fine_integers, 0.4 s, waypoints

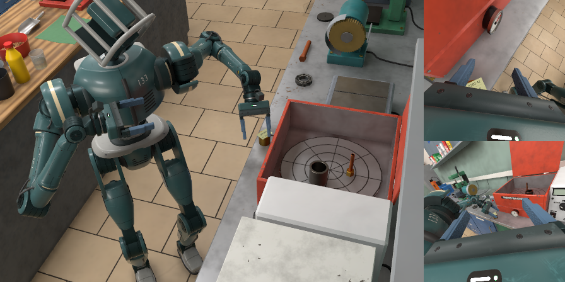R 283 12 362, 8 99 -8, 99 -8 -7, 110. L 258 401 75, 65 -25 -72, -36 -93 0, 78. Camera 1398 -199 1254, -69 26 -68, 42 90 -8
28348,1249,36183,-13552,-11719,-11820,11000,25781,40073,7463,27487,-5159,11055,7831

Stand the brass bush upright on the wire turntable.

28356,1245,36172,-13557,-11716,-11819,11000,25051,42065,5963,27487,-5153,11056,7831
